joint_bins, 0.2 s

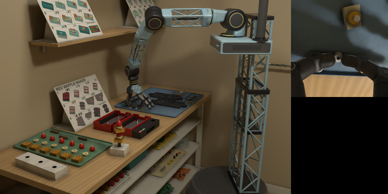R joints -7 85 -31 85 63 38 143, 679 -163 14, -11 4 -99, -93 36 12, 10, tips 0 -20 158, 30 115 164, 0 13 160, -30 118 162. Torso joints 840. Camera 612 2224 825, 0 -96 -29, -100 0 0

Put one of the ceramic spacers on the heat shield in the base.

127 123 127 132 127 129 127 0 128 129 127 128 126 129 128 127 127 128 124 131 128
